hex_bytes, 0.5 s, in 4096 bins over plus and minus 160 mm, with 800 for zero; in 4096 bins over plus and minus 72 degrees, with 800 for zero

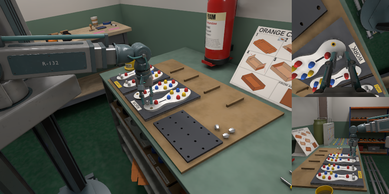R -53 468 699, 0 100 0, -100 0 7, 23. Base. Camera 525, -7 54 84, 99 12 0

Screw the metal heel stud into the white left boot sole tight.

800800800800800800FFF800800800
